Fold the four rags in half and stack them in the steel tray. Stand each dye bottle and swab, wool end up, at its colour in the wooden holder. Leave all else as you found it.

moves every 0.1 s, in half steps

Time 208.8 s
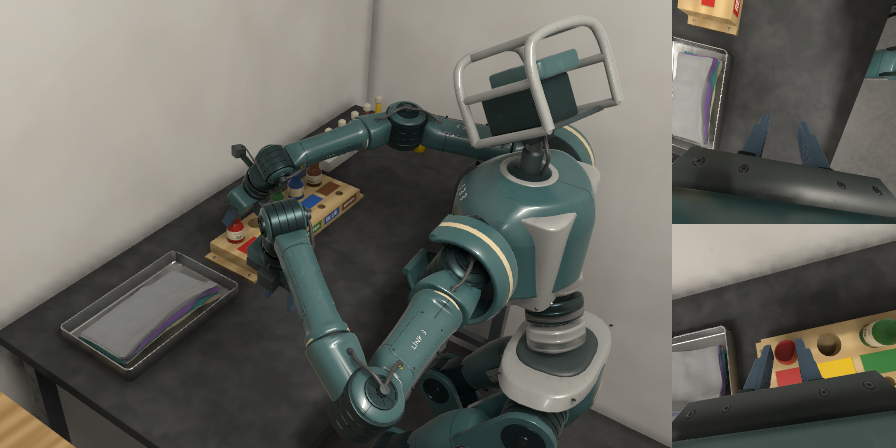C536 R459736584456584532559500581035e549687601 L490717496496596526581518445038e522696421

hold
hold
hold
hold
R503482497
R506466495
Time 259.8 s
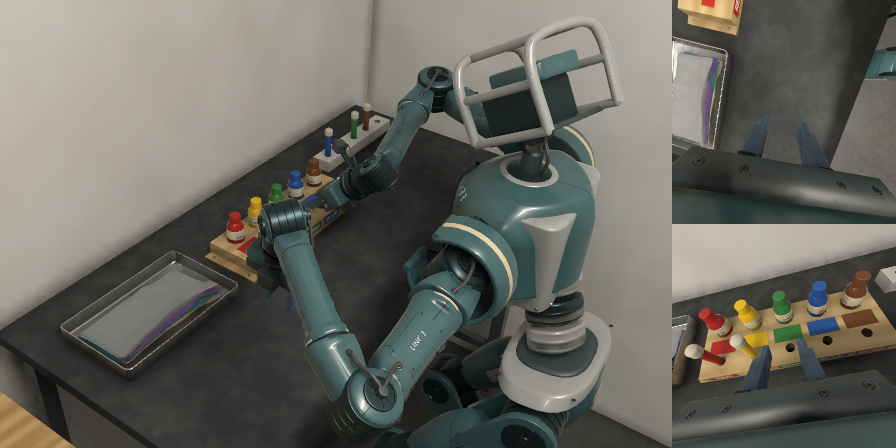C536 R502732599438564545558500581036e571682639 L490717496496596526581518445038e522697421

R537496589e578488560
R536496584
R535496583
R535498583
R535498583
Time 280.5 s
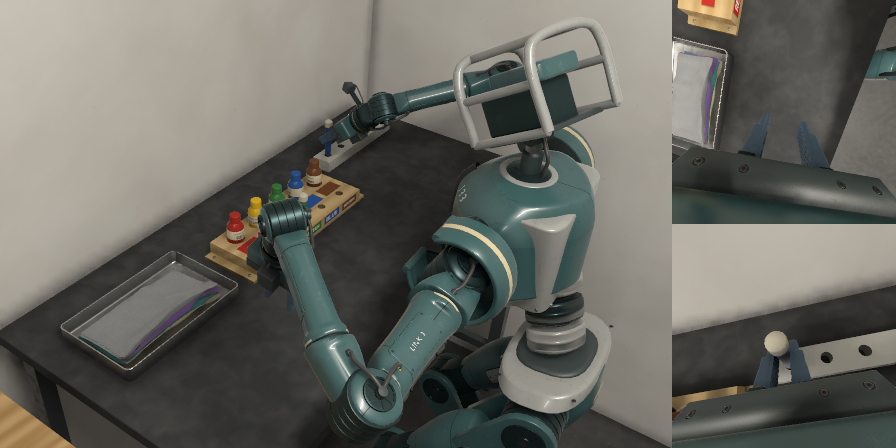C536 R508737678438564545558500581015e615687660 L490717496496596526581518445038e521697422

R508472494
R516478482e516486500
R526484468e521488501
R531488453e527494501
R534494441e524498501
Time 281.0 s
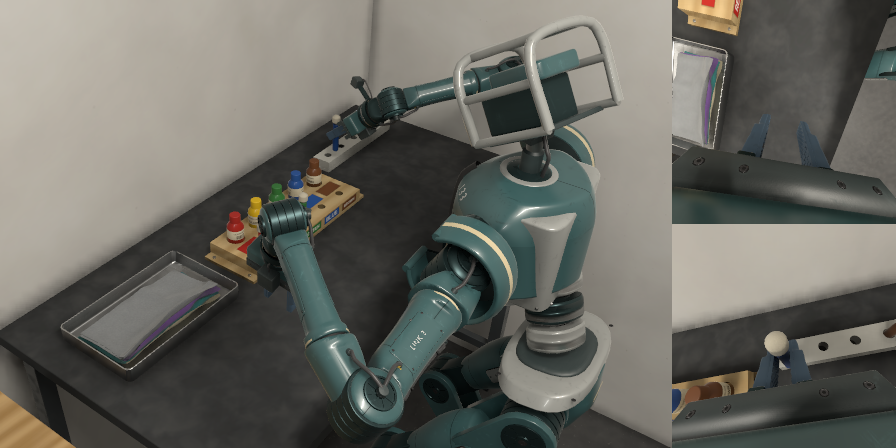C536 R514731671438564545558500581015e621684661 L490717496496596526581518445038e522697421

R529496429e510498499
R520496421e497494500
R510498419e482496500
R500500419e463492497
R492502418e452488496
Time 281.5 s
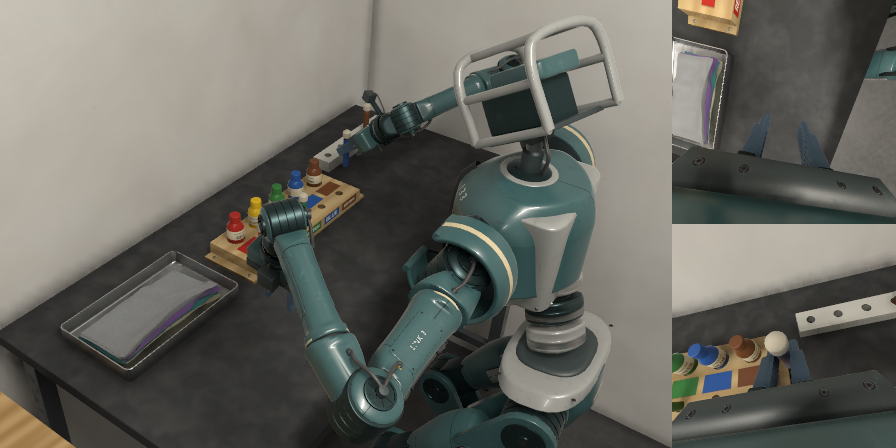C536 R519731650438564545558500581015e618683660 L490717496496596526581518445038e522697421

R485502419e437490490
R476504421e430492488
R470504426e425492482
R465506433e424494477
R462508438e427500475
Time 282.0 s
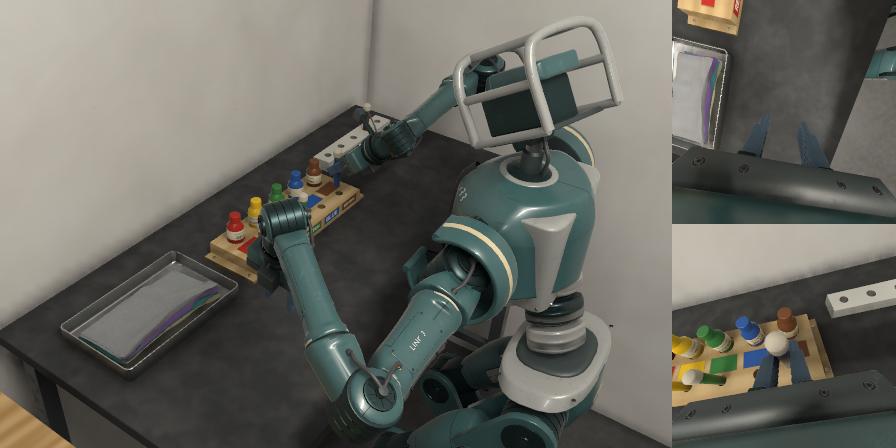C536 R512732629438564545558499581015e598681656 L490717496496596526581518445038e522697422

R465510449e437502474
R470512457e451502479
R477512467
R485512476
R491508486500500503500
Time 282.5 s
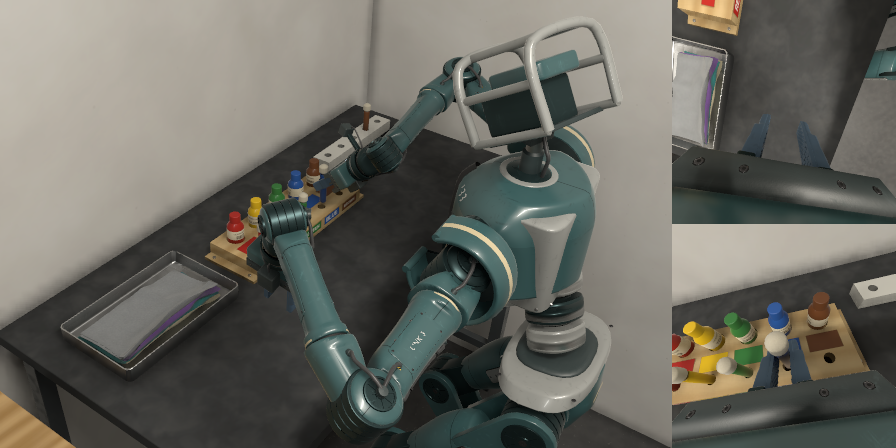C536 R505735618438565545558499581015e585682649 L490717496496596526581518445038e522697422

hold
R500500500
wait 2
R501502502
R501504502500500497500
R498506501
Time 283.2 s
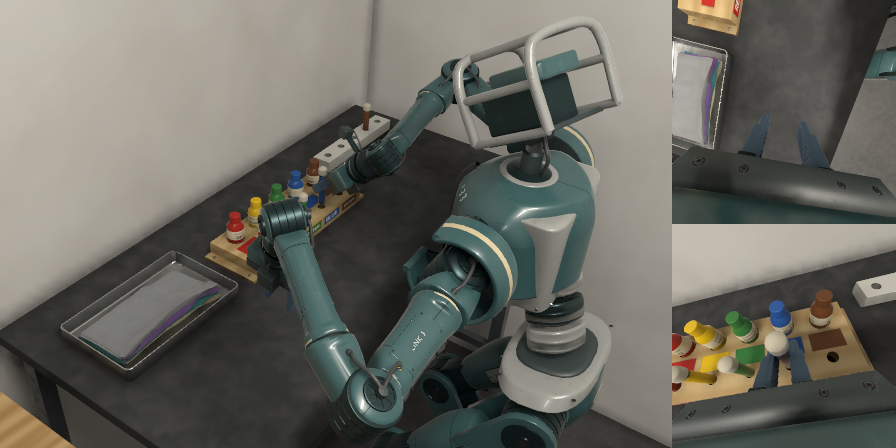C536 R505735617438564545558500581015e584683649 L490717496496596526581518445038e522697422

R498506501
R501506502
R501508502
R500508500
R500508500
